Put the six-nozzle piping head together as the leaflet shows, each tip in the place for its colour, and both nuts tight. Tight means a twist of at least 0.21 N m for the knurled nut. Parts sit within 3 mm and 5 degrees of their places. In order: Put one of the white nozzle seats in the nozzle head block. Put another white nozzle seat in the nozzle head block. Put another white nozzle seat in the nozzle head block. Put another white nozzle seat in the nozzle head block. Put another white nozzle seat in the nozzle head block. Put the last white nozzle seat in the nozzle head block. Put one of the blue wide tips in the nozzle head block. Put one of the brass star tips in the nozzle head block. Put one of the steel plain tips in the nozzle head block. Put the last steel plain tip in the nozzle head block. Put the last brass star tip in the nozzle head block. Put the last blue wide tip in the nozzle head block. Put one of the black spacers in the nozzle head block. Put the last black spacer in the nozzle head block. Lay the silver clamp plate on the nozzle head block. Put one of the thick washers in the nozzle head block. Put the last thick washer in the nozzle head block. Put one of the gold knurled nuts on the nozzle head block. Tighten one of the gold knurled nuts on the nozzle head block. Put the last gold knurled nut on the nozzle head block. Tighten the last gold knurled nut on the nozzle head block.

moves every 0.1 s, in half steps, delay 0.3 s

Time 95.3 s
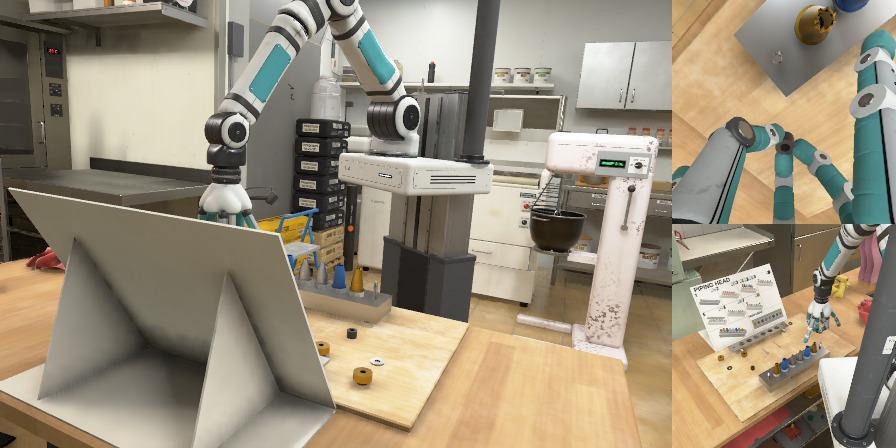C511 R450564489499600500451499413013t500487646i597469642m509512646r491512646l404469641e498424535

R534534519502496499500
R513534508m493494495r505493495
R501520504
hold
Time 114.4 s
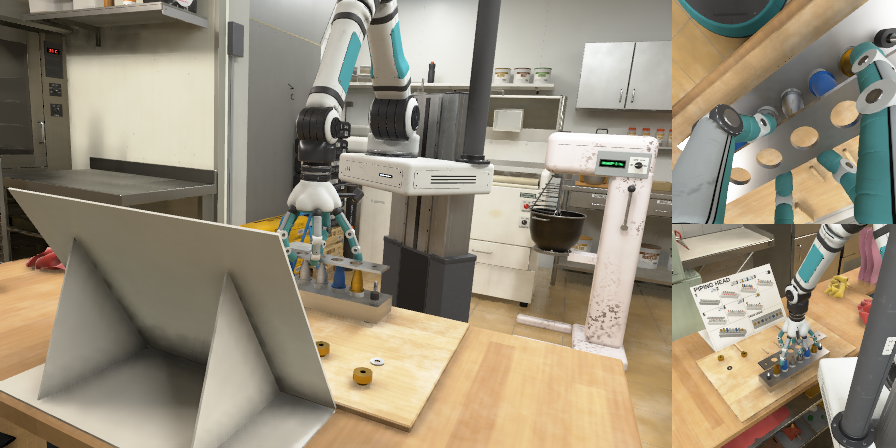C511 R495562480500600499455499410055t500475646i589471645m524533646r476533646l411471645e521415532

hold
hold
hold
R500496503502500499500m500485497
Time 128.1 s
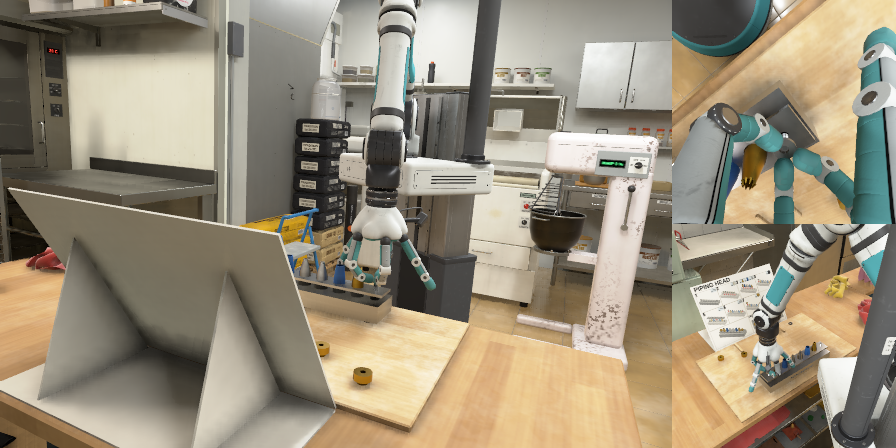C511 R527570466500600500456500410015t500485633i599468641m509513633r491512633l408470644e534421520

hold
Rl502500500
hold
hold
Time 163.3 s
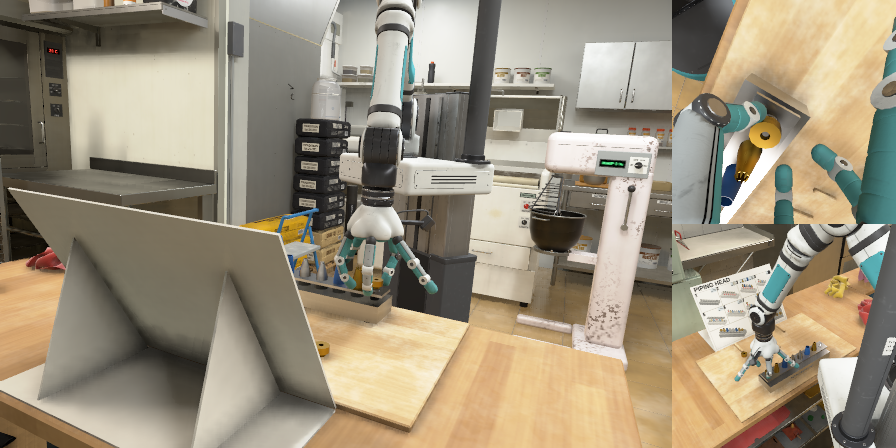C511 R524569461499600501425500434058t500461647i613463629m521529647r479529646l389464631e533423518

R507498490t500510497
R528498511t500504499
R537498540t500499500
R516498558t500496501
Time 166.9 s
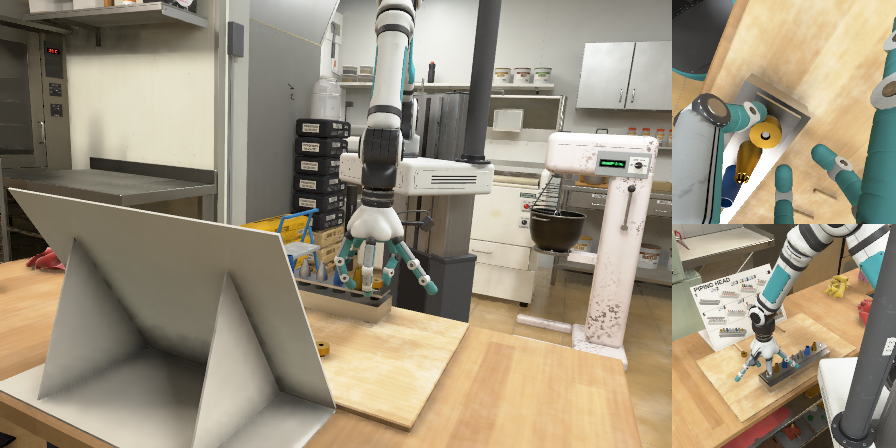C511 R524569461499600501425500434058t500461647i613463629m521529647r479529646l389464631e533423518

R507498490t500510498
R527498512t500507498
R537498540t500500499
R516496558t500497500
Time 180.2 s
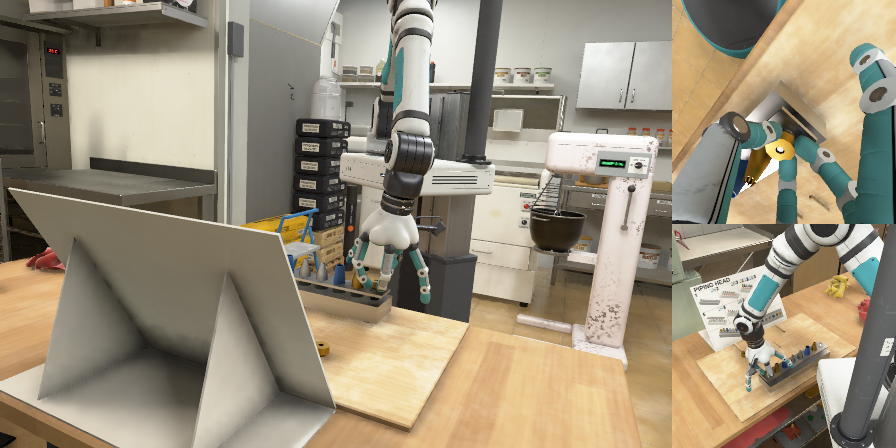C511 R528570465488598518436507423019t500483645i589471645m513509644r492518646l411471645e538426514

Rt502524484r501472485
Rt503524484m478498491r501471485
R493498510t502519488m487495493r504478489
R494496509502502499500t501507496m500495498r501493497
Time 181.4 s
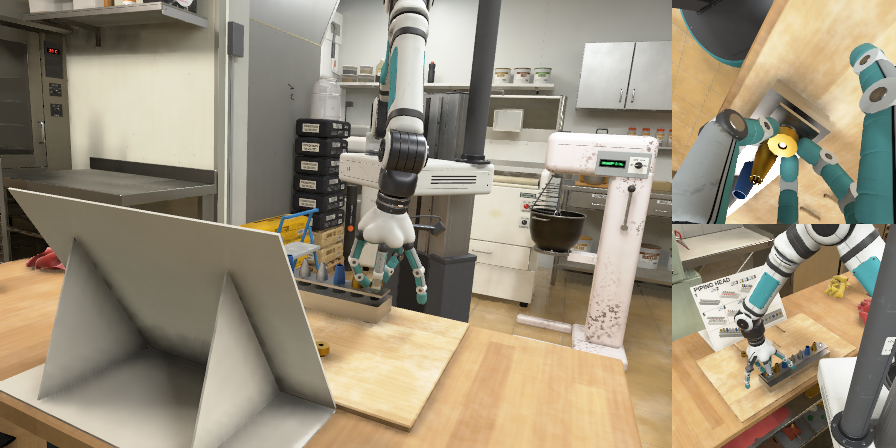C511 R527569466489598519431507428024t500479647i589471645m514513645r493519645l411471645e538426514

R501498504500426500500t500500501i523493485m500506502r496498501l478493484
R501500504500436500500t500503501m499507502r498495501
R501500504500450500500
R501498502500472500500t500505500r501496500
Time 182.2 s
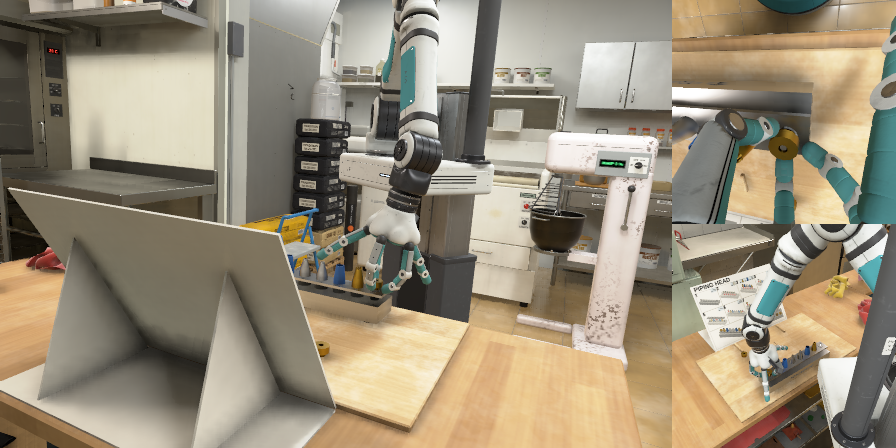C511 R527570466478597504513508401029t500480647i612464630m515521646r487518647l388464630e541422518

Rt500524483i493502506m487482489r515481486l506502505
Ri494502505m491487492r514481486l506502505
R500496500497502500500t500522485i494502505m491487492r514480486l506502505
R500496500497516500500i494502505m491488492l506502505
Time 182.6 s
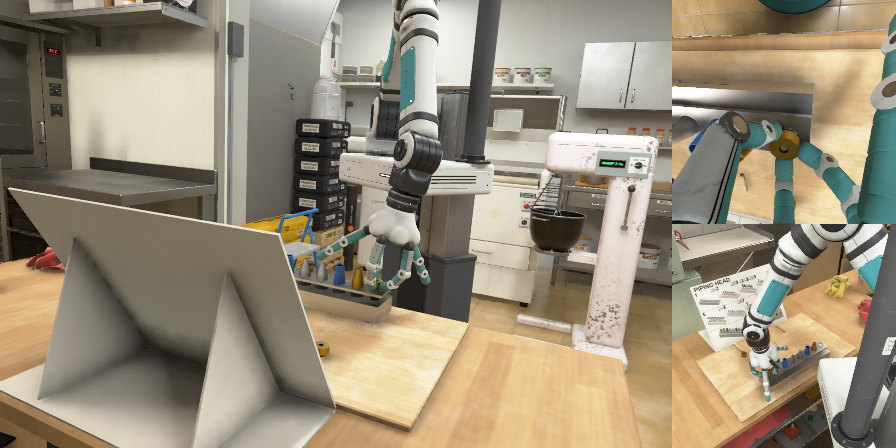C511 R527570466478597504513508401022t500483645i610464632m511516643r488517646l390464631e541422518

R499496498500530500500i494502504l506502504
R499496498500536500500i494502504m490488492l506502504
R497496500500538500500m488489492l506502504
R498496501500536500500i495501503m487490492r510480487l507502504
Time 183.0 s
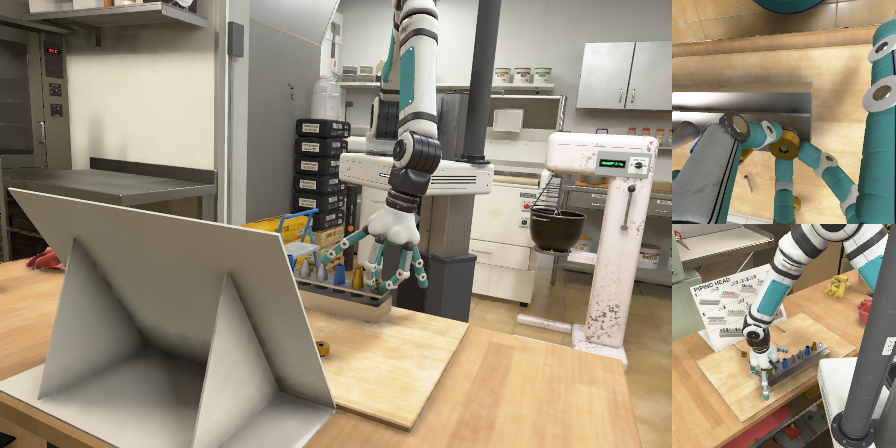C511 R527570466478597505505507400021t500483645i603467638m512515643r489516646l397467637e541422518

R498496501500536500500m485491491r508480487l506502504
R498496501500534500500i496501502m483492491r506479487l505502503
R498496501500534500500
R498496501500534500500i498501501m481494491r505479488l501500500
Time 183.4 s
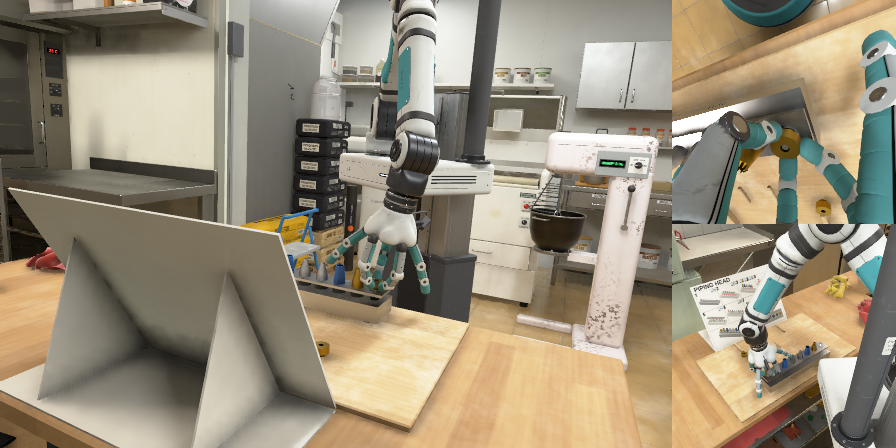C511 R527570466481597511479507403021t500483645i597469642m515513643r493517645l405469642e540423516

R497496502500532500500i497501501l501500500
R497496502500532500500t501522485m479496491r504478487l501500500
R497496502500530500500t501522485i497501501m478496491r504477487l502501501
R497496502500530500500
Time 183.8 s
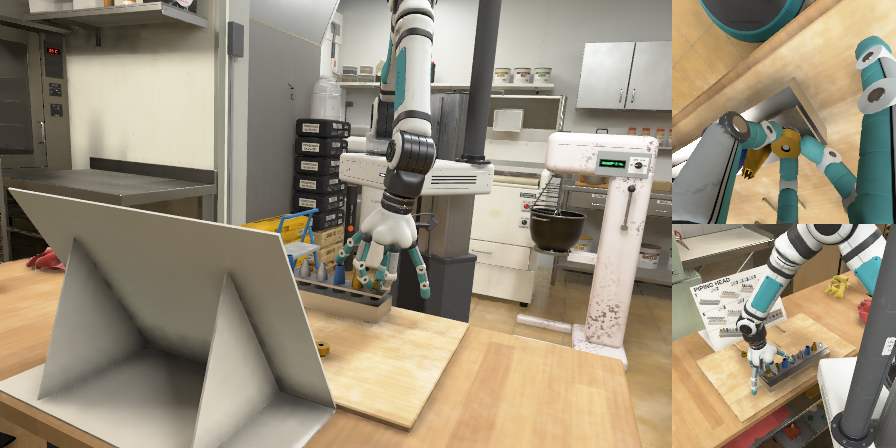C511 R527570466484597516456507410021t500483645i593470643m517511643r494517645l409470644e539425515

R497496502500528500500t501522485m476498491r503476487
R497496502500518500500t502522485m475498491r502476487
Rt502522485m474499491
Rt502522485r502475487
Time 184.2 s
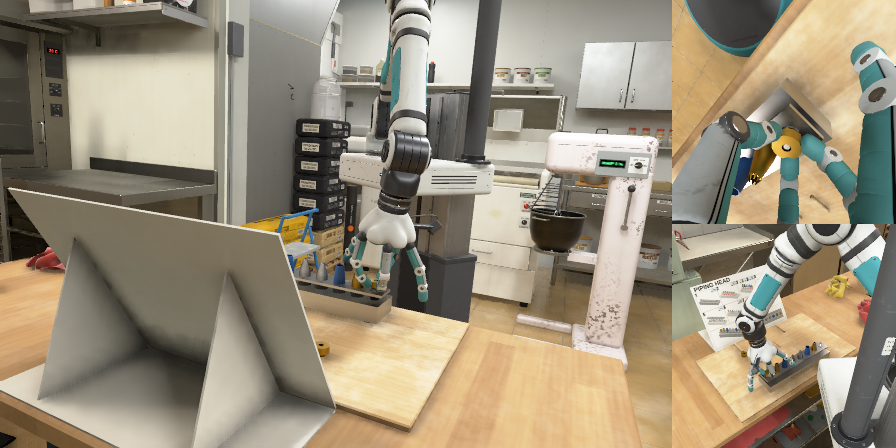C511 R527569466488598518439507421021t500483645i590471645m519510643r495517645l410471645e538425515

Rt502522485m473499491
Rt502517489m480498493r505482490
Rt501506497m495498498r501493497
R497494502t500499500m500501500r499500500
Rr499500500
Rt500500499m498502500r499501500
Rt500500499m498502500r499501500
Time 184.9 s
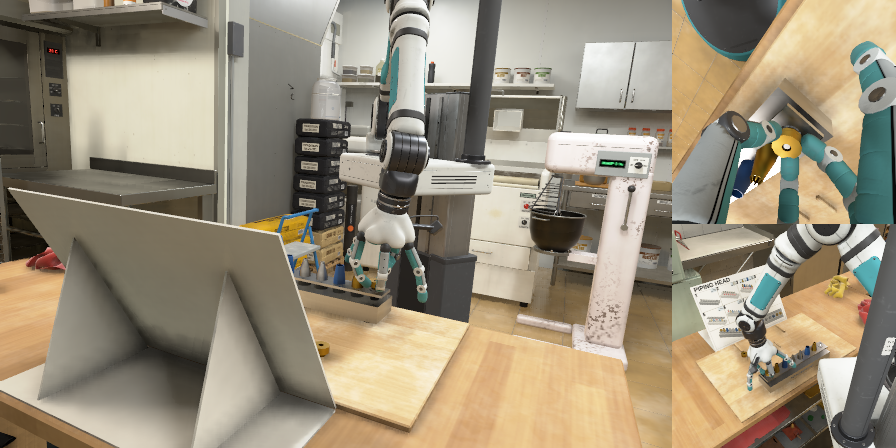C511 R526569466488598519436507424022t500482646i590471645m519510643r495517645l411471645e538425514

R500496503
R497482500500498500500t500497499m500504500r497503500
R493468490498490501500m500504499
R483474470496468498500t500497500i502500499m501503500r498503500l498499499
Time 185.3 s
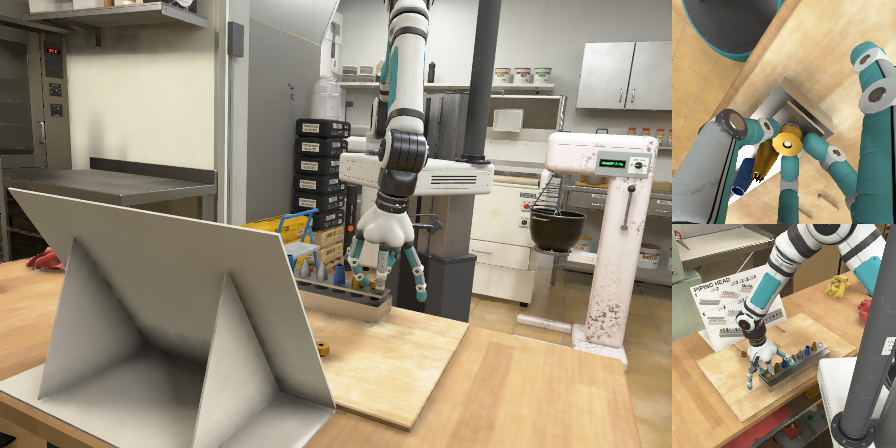C511 R526569466489597519435507425027t500480646i590471645m521512644r494518645l411471645e537425515

R473490453494446495500t500496501i511496494m499505502r496502501l488496493
R468500444492438493500i513496492m497506502r495501501l483494489
R467504442494436492500t500497501i513496492m496505502r495501501l483494488
R466508441495434494500i511496492m497503502r496501501l489496491
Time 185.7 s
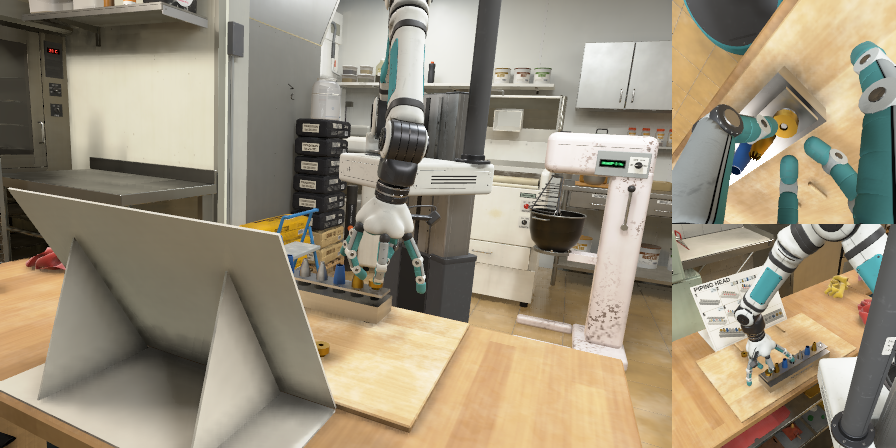C511 R524564463487598516444506417032t500477645i590471645m521516643r491521645l410471645e537423516

R464510442495434494500i509497493l493498494
R465512444496434491500i507498494r498500501l496499496
R465514444497436490500m499500500l497499498
R466518441498436491500
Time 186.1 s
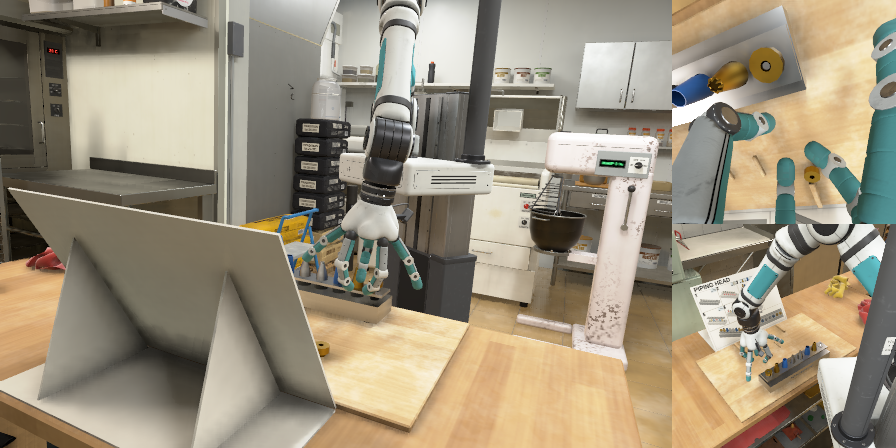C511 R517566449487599506490505401038t500473646i605466635m517522646r486522646l392465633e534427513

R466520441500436493500
R468524444501438492500
R470528450501442492500
R478530464501458494500
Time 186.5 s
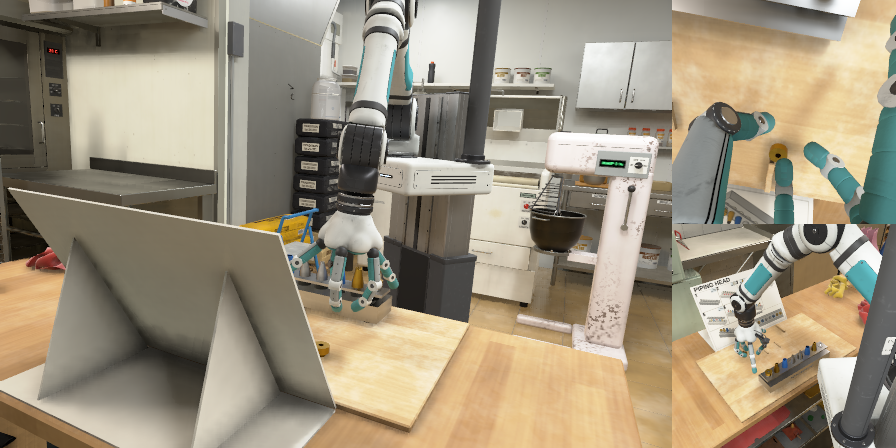C511 R509569435494600500539502408039t500473646i612464630m516522647r484522647l387463629e528435507

R487528480500474497500
R497516492499488498500
hold
R500496503498500501500
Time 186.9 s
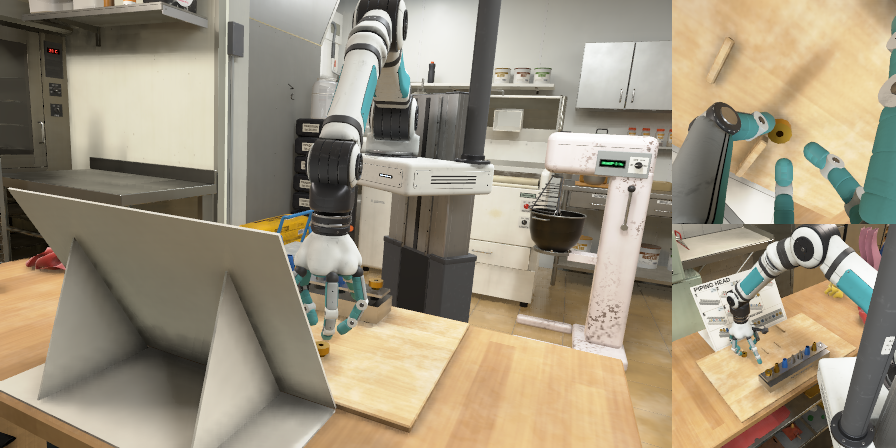C511 R503576424500600500572501431039t500473646i612464630m516522647r484522647l387463629e522448500

hold
R501500502
R502506503
R502512503
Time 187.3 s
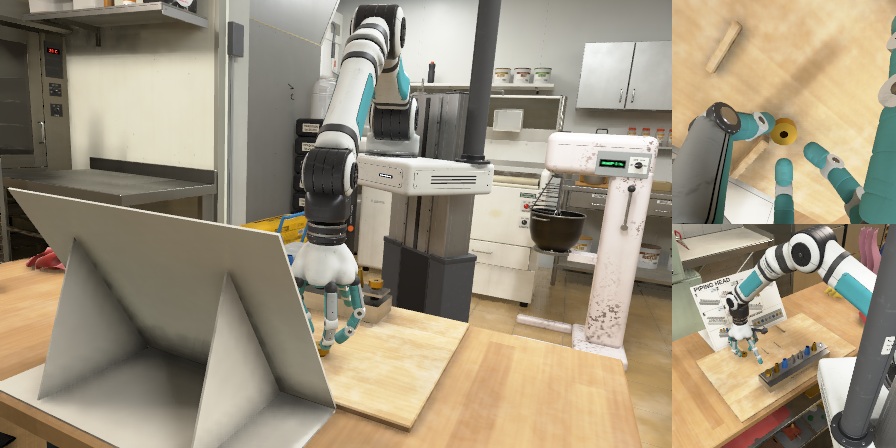C511 R502578423500600500576500435039t500473646i612464630m516522647r484522647l387463629e522450499

R500516503
R500516503t500501500m499499500r501498500
R501512502t500505500m497496500r503496500
R502508503r503495500
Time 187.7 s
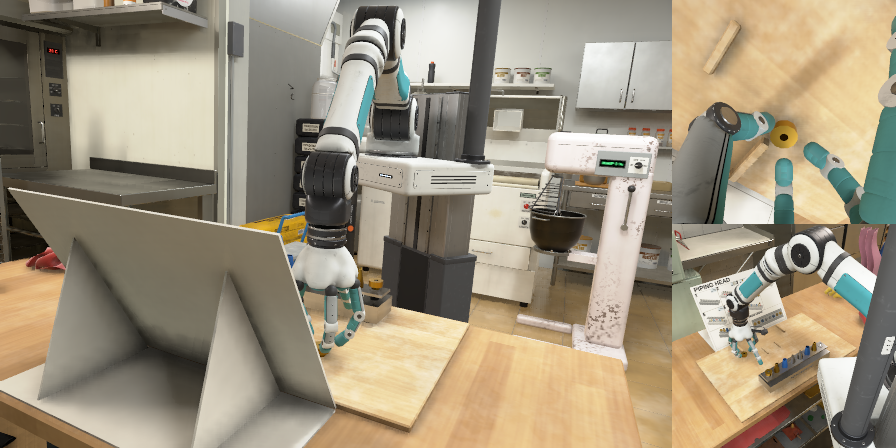C511 R502580423500600500576500435039t500473646i612464630m516522647r484522647l387463629e522451499

Rt500505500m497496500r504495500
Rt500505500m497496500r504495500
R500498503t500505500m497496500r504495500
Rt500499500m497496500
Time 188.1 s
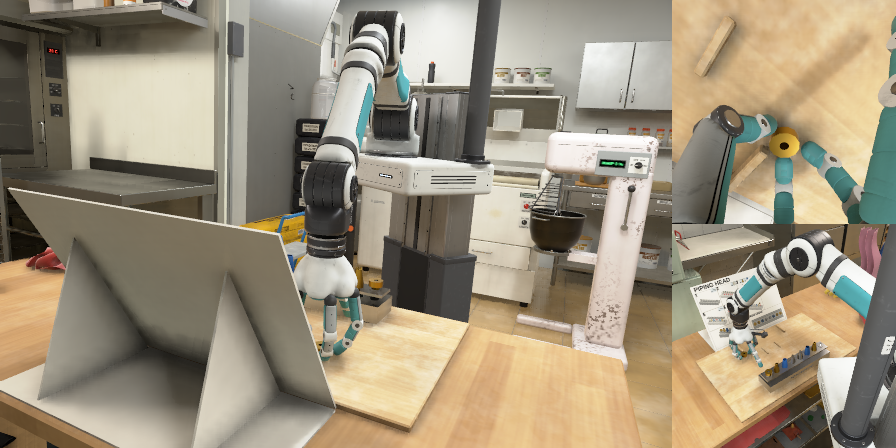C511 R502583423500600500576500435032t500477646i612464630m514520647r486519647l387463629e522454498

Rt500503499m498498499r502497498
Rt500507496i497501502m496495496r504494496l502501502
Rt500512494i495502505m495493495r505492495l505502505
R501494504t500512494i494502505m495492495r506492495l507503506
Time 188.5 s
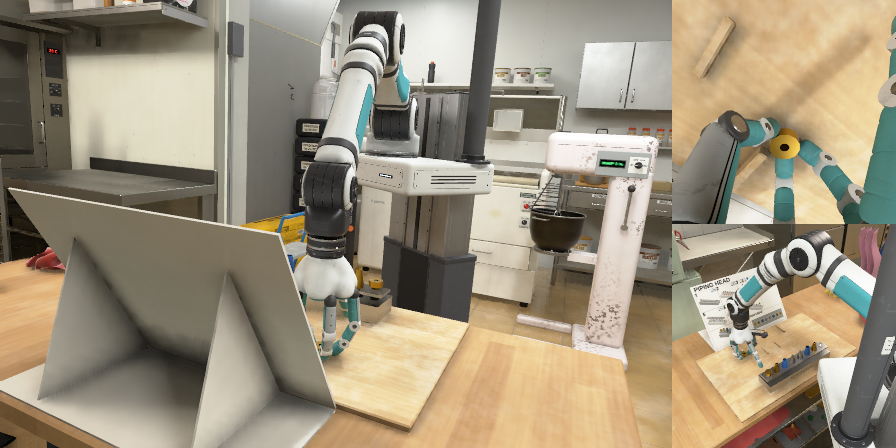C511 R502583423500600500576500435024t500479647i612464630m512517648r489516648l387463629e521454498

R499476506i494502505l507502506
R497456512500504500500i494502505l506502505
R484444535500512500500i494502504l506502505
R471442559500520500500i494502504
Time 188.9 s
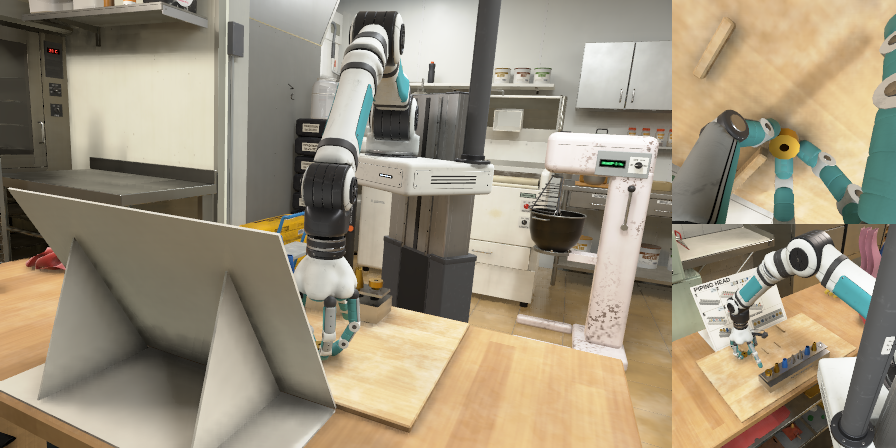C511 R502584423500600500576500435022t500481646i608465633m511516646r489515647l392465634e521453498

R465446574500524500500i493502504r505491495
R463454580500528500500i493502504
R461462584500528500500i493502504
R461468584502528499500i493502504
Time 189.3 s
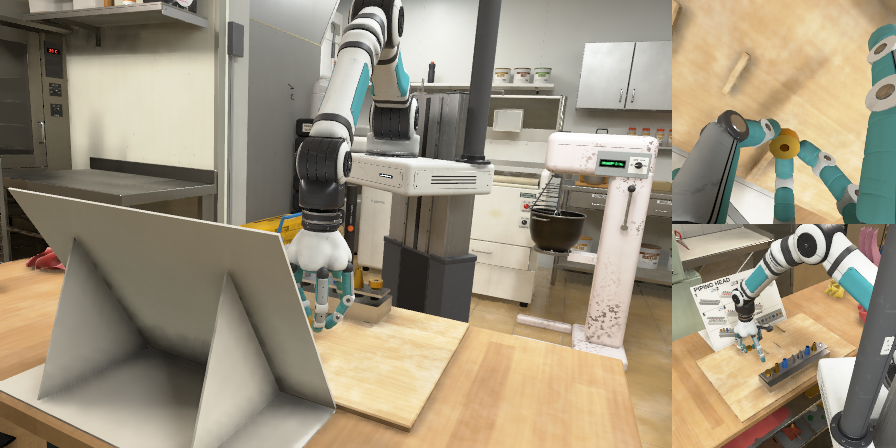C511 R499573430500600500570500429022t500481646i600468639m511516646r490515647l399467639e520443504

R461470584503530500500
R459472585501530502500
R459474585500530500500
R459478588502530499500
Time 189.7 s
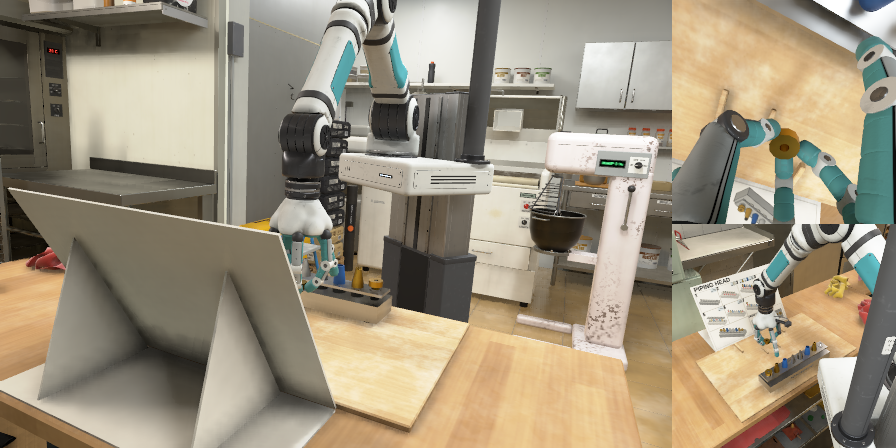C511 R490565447500600499554499416022t500481646i592470644m511516646r489515647l400468640e517430515

R459482588501528502500
R459486588501530502500
R459488588502530499500m496491496
R457494587500530500500
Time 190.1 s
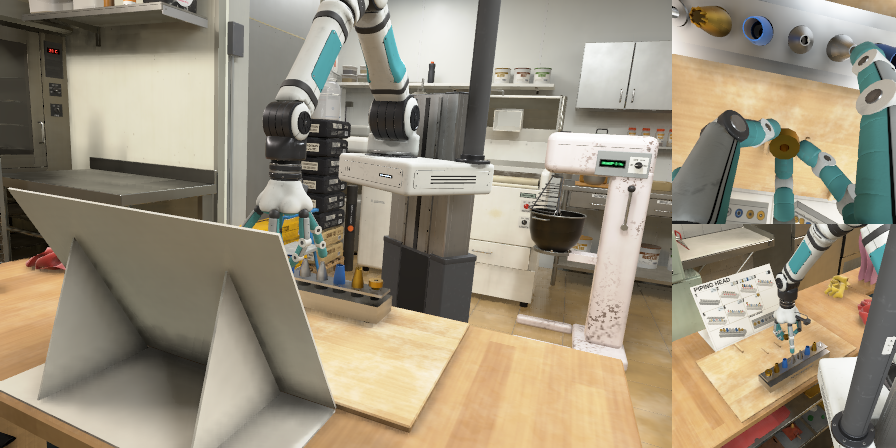C511 R480560466500600500532499405022t500481646i590471645m511516646r489515647l400468640e514421526

R461504584501530502500
R466516578501526502500
R477526552500516500500
R489532526500508500500
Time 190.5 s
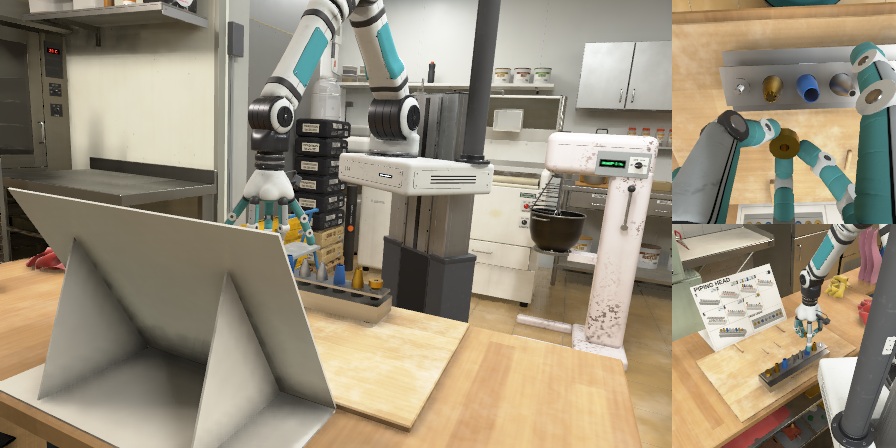C511 R471558485500600499510499401022t500481646i589471645m512516647r489515647l400468640e510416537

R497522510
hold
hold
hold
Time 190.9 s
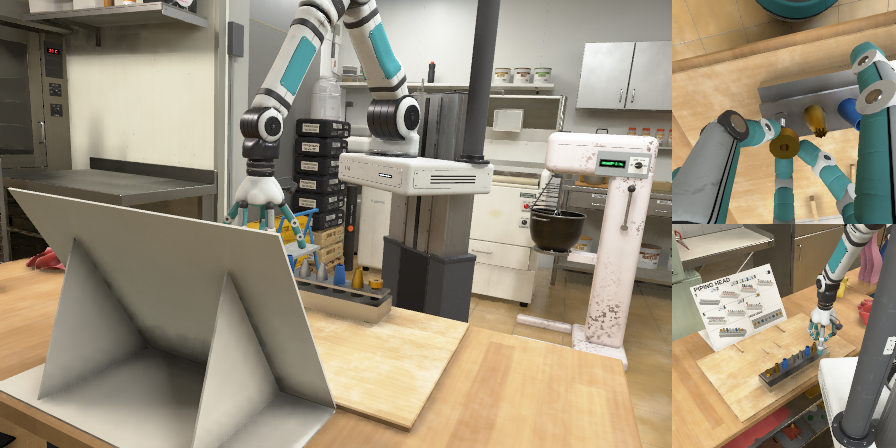C511 R465563496500600499496499400022t500481646i589471645m512516647r490514647l400468640e506417539

R500500503
R500504503
R500506503
R500506503
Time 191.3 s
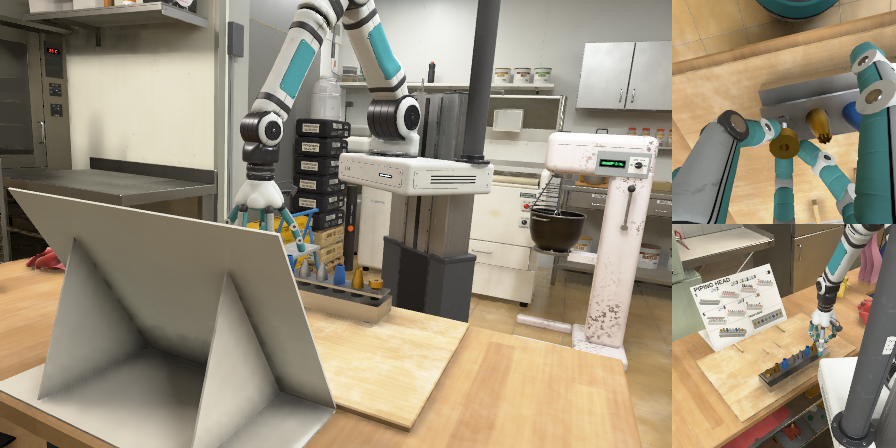C511 R465564497500600500496500400022t500481646i589471645m512516647r490514647l400468640e505417539

R500504503
R500504503m496491495r504492495
hold
hold
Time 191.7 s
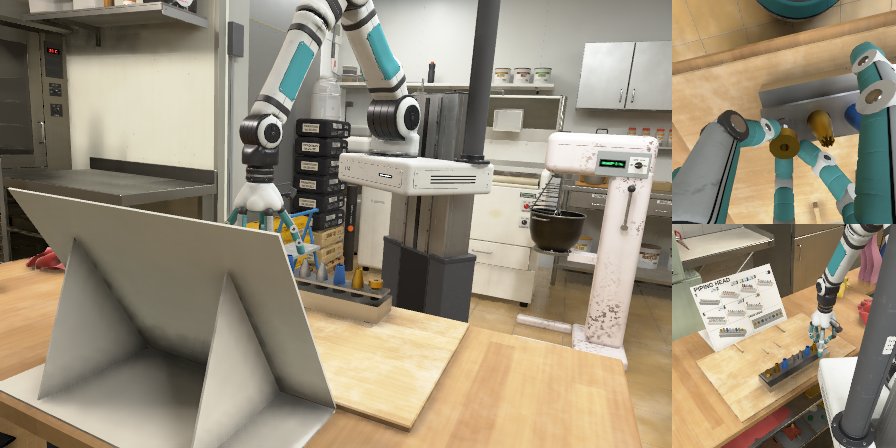C511 R465566497500600500496500400022t500481646i589471645m512516647r490514647l400468640e504418538

hold
R502502503
R502506503
R501506502
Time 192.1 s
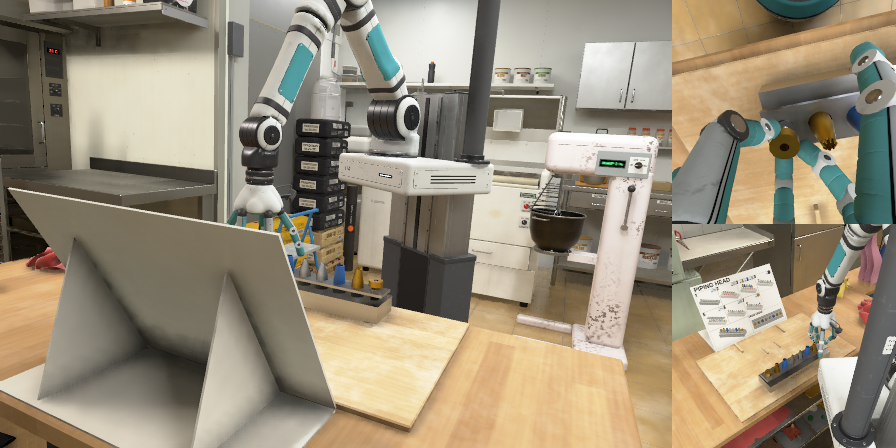C511 R465567497500600500496500400022t500481646i589471645m512516646r490514646l400468640e504419537

R500504503502502499500
R501502504502514499500
R502500503500526500500
R502498503498532501500
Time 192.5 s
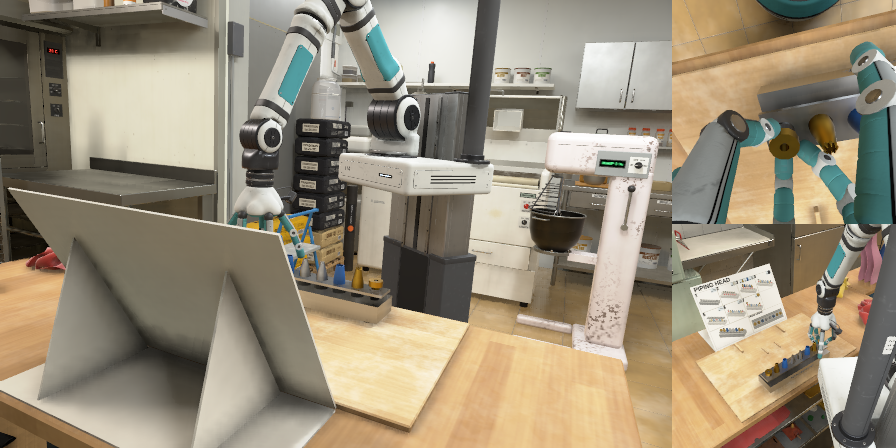C511 R465568497500600500496500400022t500481646i589471645m512516646r489514646l400468640e503419537

R501498504500532500500
R501498504500532500500
R502498503500532500500
R502498503499532498500
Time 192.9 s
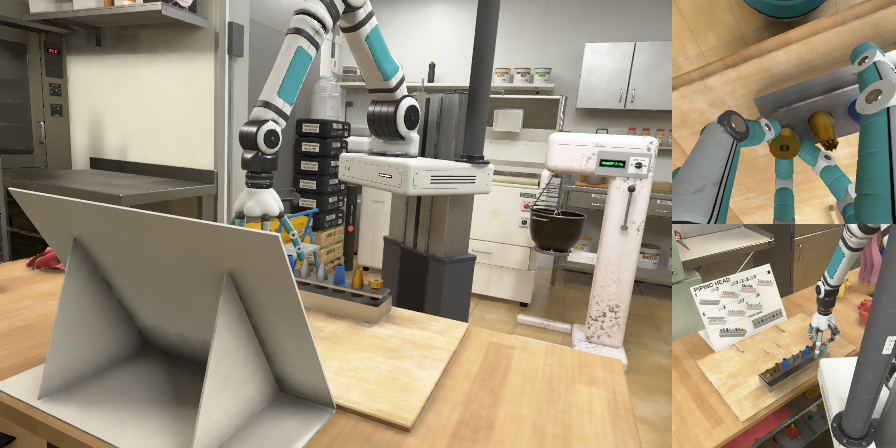C511 R465568497500600500480500402022t500481646i589471645m512516646r490515646l400468640e503420536

R501498504499530498500t500508496m497493496r503494497
R501498504498518501500t500503499m499497499r501498499
R501496502t500499500m500501500r499500500
R501496502500500500500r499500500
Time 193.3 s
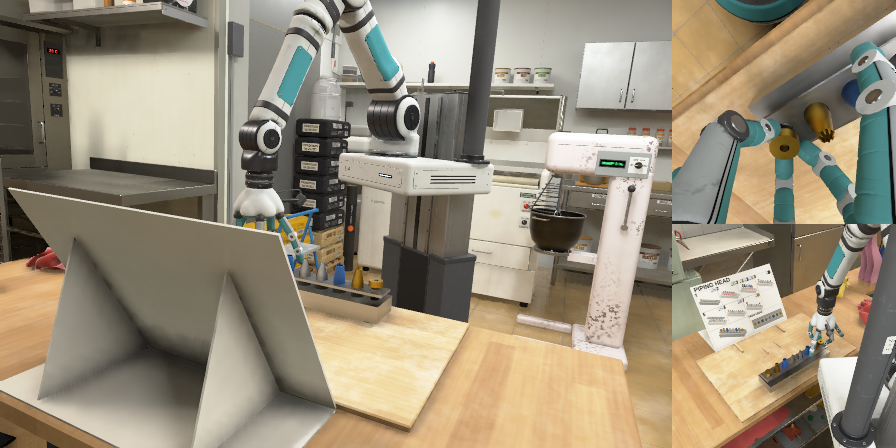C511 R465568497501600500456500410022t500481646i589471645m512516647r489515646l400468640e503420536

R501498502500496500500t500499500m501500500r499500500
R501498502500476500500m501500500
R504498502500456500500t500497499m502502499r498502499
R508498497500444500500t500493499i508497496m504505499r496506499l496499497
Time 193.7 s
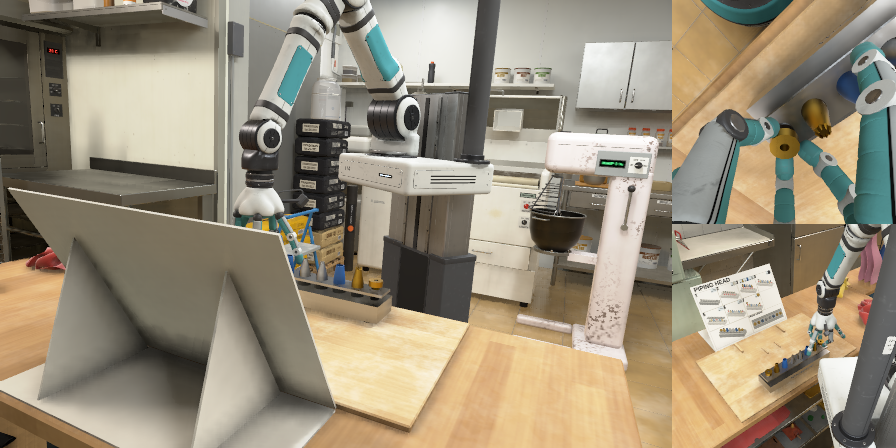C511 R465568497500600500449500414025t500479647i589471645m513517647r489516647l400468640e503420537

R508498491500442500500t500491500i513496492m505508500r493509500l494498495
R479498488500464500500t500489500i513496492m506509500r493510500l494498495
R451498484498488501500i512496492m505507500r494508500l492497494
R456498468i511496491r497504500l493497494
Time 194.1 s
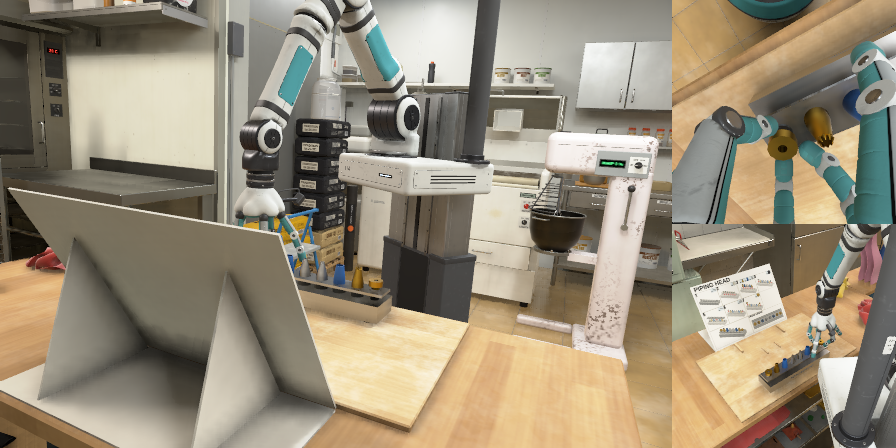C511 R466568496500600500476500403031t500476646i591470645m514519646r487518646l399467639e503420536

R480498453i508497493l495498495
R505498466
R519498496i503499497l498499498
R519496518500500500500l498499498
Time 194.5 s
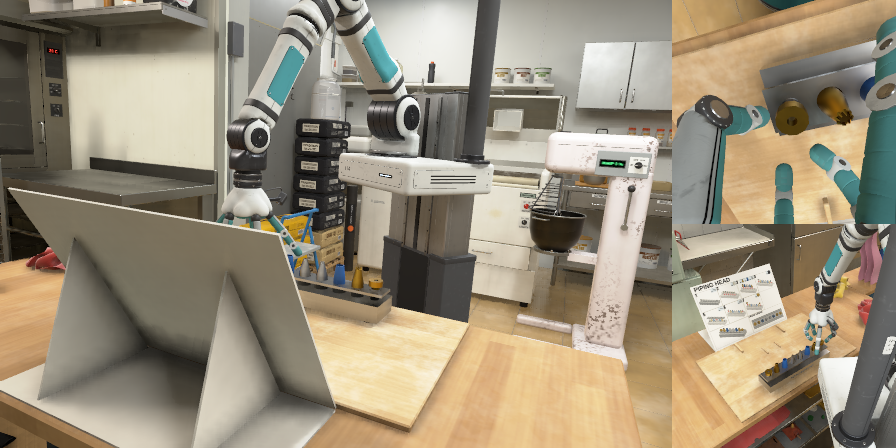C511 R458568491500600500492500400053t500465646i607465634m520528646r480528646l390464632e500423534

R517498530i501500499l496499496
R524498529t500497501
R534500522t500496502
R540500507l496499496
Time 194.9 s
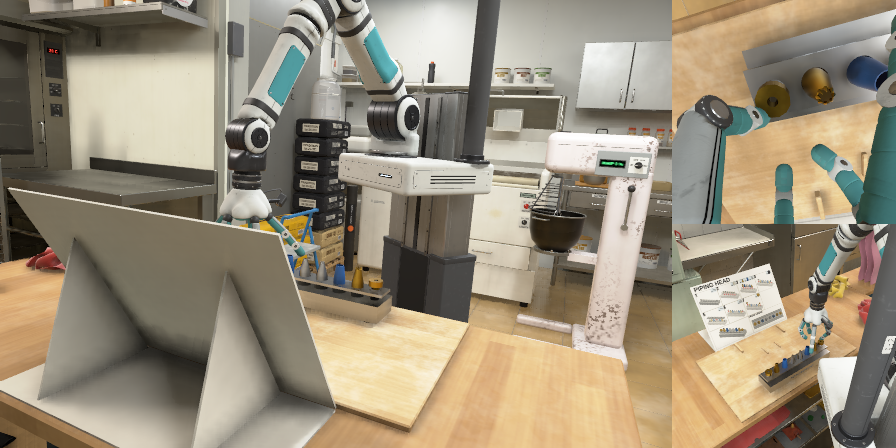C511 R460568488500600500493500400053t500467646i612463629m521528646r480528646l390464631e501423533

R531498492
R520500480t500504499
R512500476t500505498l497499497
R513498490t500507498
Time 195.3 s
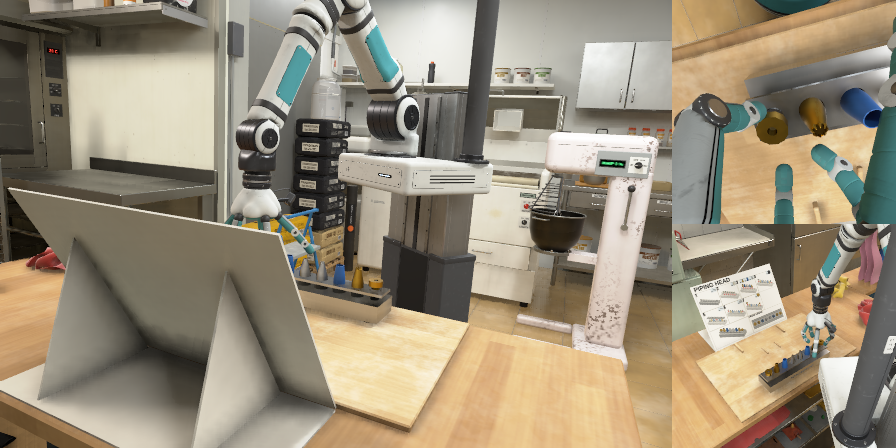C511 R465568492500600500493500400057t500460648i613463629m521528646r480528646l390464632e504421534

R514496512t500508498
R498496537
R474498549t500501500
R452500529t500498500
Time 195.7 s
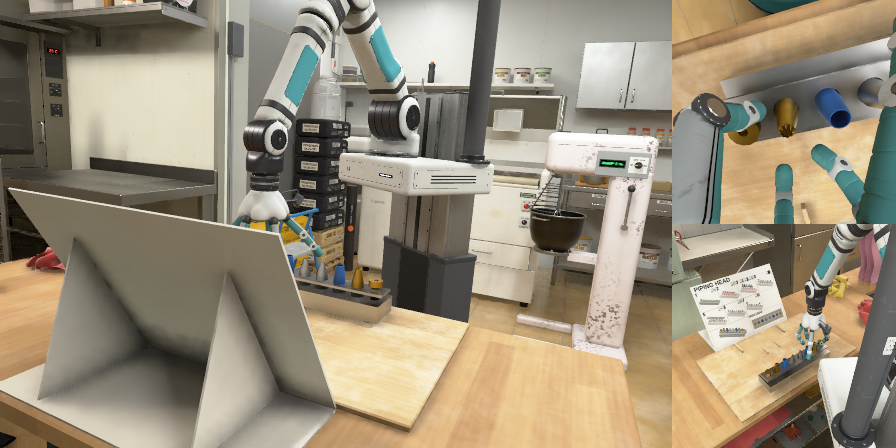C511 R469568488500600501492501400056t500462647i613463629m521528646r480528646l389464631e505421532

R440500497
R456500465
R481498452
R506496468
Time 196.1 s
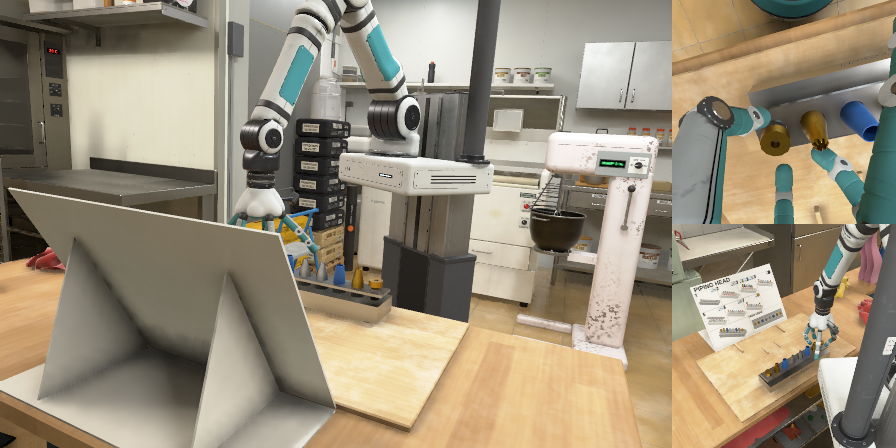C511 R464568495500600500492500400054t500466646i613463629m521528646r480528646l388464630e503420536

R519498496
R518498517
R517500530
R526498531t500497501
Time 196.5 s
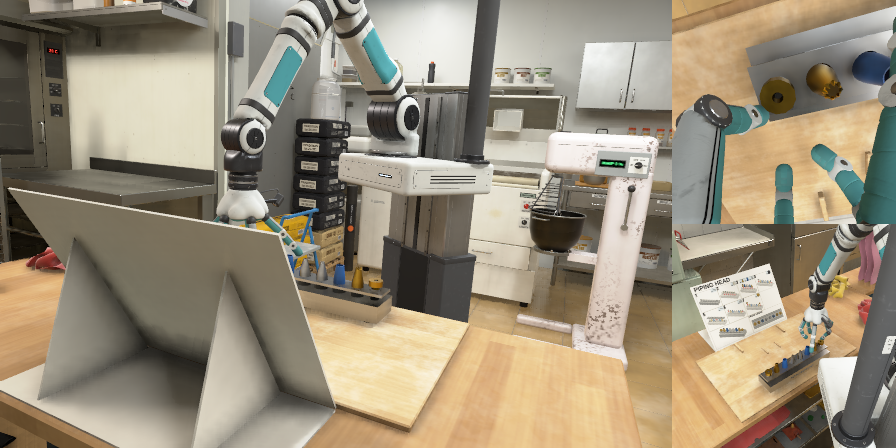C511 R459568487500600501492501400054t500465646i613463629m521528646r480528646l388464630e500424532

R531498522t500496502
R538500507
R533500490
R521500482t500504499
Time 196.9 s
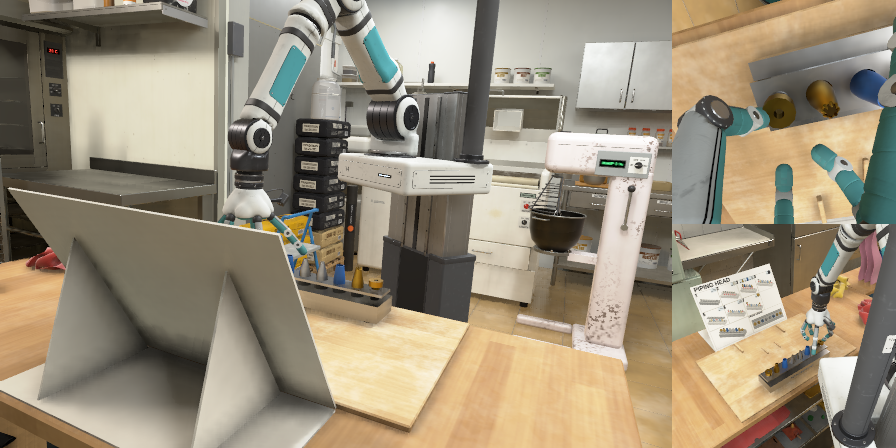C511 R461568490500600500493500400055t500464646i613463629m521528646r480528646l388464630e502422534

R513498478t500506498
R513498490t500507498
R514498512t500508498
R498496537t500506498
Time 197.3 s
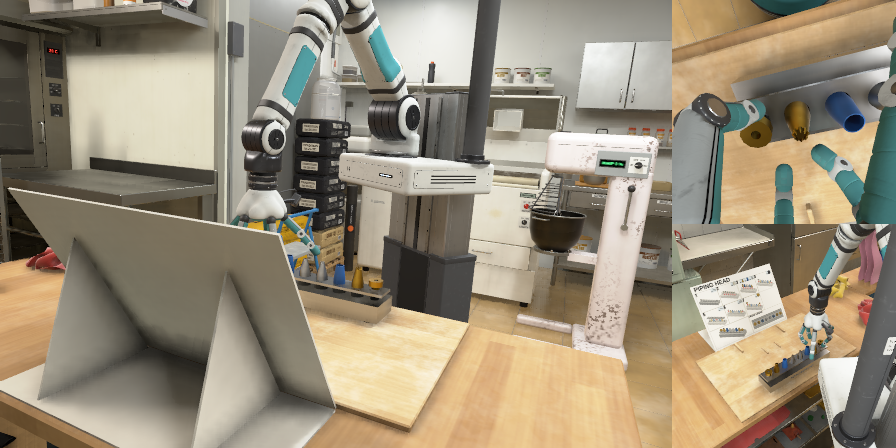C511 R468568490500600501493501400058t500459648i613463629m521528646r480528646l388464630e505421533

R475496546t500501499
R452500529t500498500
R442500499t500498501
R456500468
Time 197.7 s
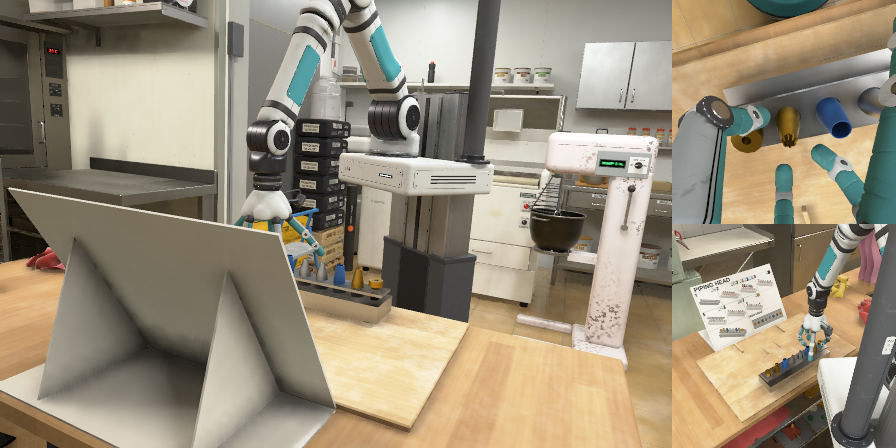C511 R469568491500600500492500400053t500467646i613463629m521528646r480528646l388464630e505420534

R481498452
R506498468
R519498496
R518496517
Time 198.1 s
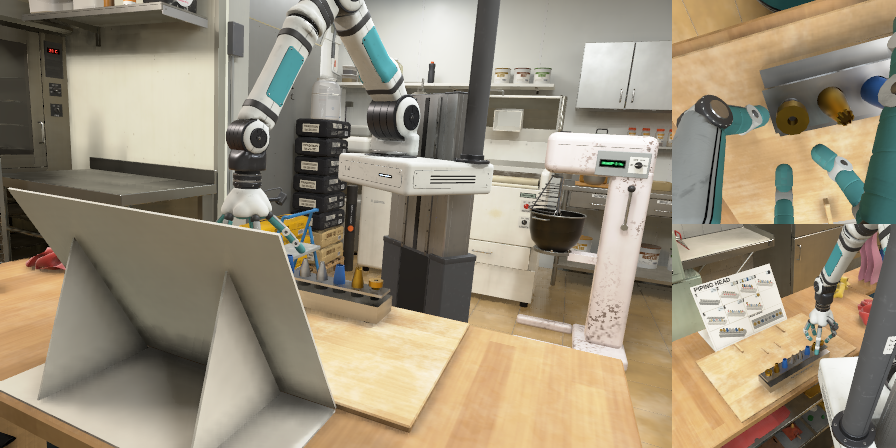C511 R458569491501600500492500400054t500465646i613463629m521528646r480528646l388464630e500423534

R517498530t500499500
R527498530
R530498520t500497501
R532500506t500499500
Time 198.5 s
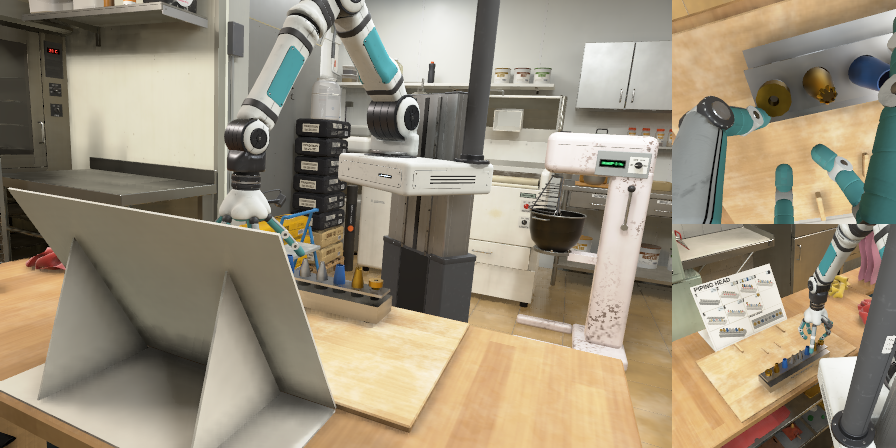C511 R459568487500600500493500400053t500467646i613463629m521528646r480528646l388464630e501423533

R530500493
R521498482t500503499
R513498478t500506498
R513498490
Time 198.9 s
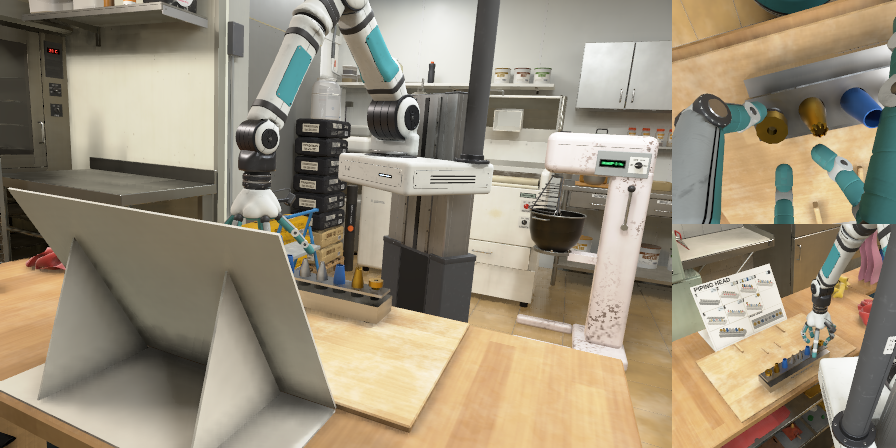C511 R465568491500600500493500400057t500461648i613463629m521528646r480528646l388464630e503421534

R518498507t500508498
R513498510t500507499
R506498508t500502500
Rt500499500
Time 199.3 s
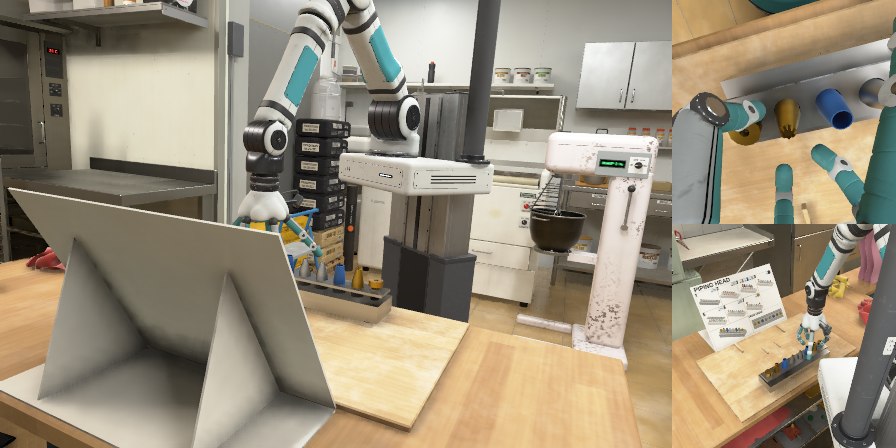C511 R469569488500600501492501400057t500461647i613463629m521528646r480528646l388464630e505421532

Rt500497500
R498498507
R486498525
R471498542
